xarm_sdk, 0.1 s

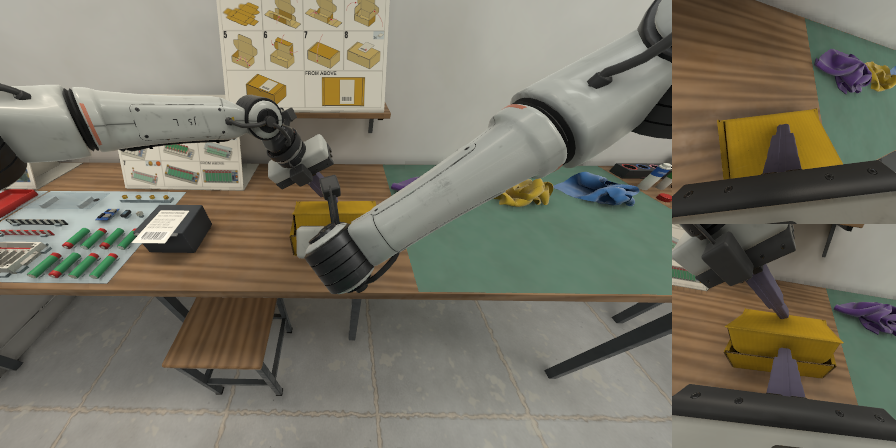R 511 -5 96, 79 0 -62, 0 -100 0, 0. L 614 9 111, 29 -45 -84, -1 -88 47, 0. Base. Head 0 43. Camera 153 0 451, 73 0 -68, 0 -100 0
right.set_servo_cartesian([511.5, -4.7, 95.7, 179.8, -51.8, 0.1])
right.set_gripper_position(0)
left.set_servo_cartesian([614.4, 9.4, 110.8, 150.8, -14.9, 7.8])
left.set_gripper_position(0)
base.move(0.0, 0.0, 0.0)
head.move(0.0, 43.0)

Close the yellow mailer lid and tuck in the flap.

right.set_servo_cartesian([508.7, -4.6, 94.4, 179.8, -51.9, 0.1])
left.set_servo_cartesian([609.0, 9.4, 102.3, 151.2, -14.2, 7.5])
